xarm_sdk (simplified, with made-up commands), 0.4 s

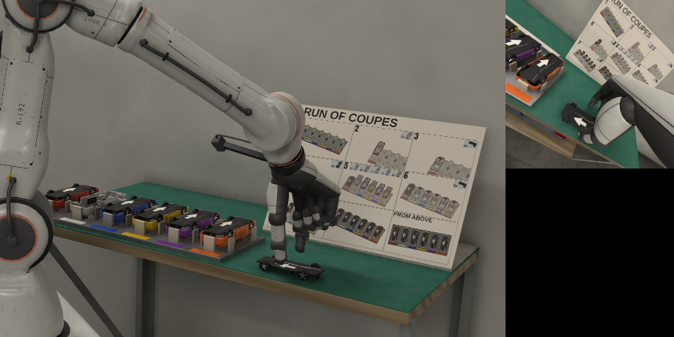R 559 -40 39, 1 1 -100, 87 49 1, 35, tips 21 28 177, 21 106 178, 9 62 105, -14 57 94, -30 55 85. Base. Camera -260 -1224 497, 51 83 -21, 86 -51 5
arm.set_servo_cartesian([558.8, -40.1, 38.7, 179.3, -0.1, 119.2])
arm.set_gripper_position(218)
arm.move_thumb(20.8, 27.7, 176.7)
arm.move_index(21.4, 106.0, 178.4)
arm.move_middle(8.8, 62.1, 105.2)
arm.move_ring(-13.8, 57.0, 93.7)
arm.move_little(-30.4, 55.5, 84.6)
base.move(0.0, 0.0, 0.0)

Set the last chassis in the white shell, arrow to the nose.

arm.set_servo_cartesian([558.0, -40.3, 28.1, 179.4, 0.0, 118.7])
arm.set_gripper_position(220)
arm.move_thumb(20.9, 27.5, 176.7)
arm.move_index(21.3, 106.0, 178.3)
arm.move_middle(8.4, 61.6, 104.9)
arm.move_ring(-13.9, 57.2, 93.5)
arm.move_little(-30.1, 55.5, 84.7)
base.move(0.1, 0.0, 0.0)
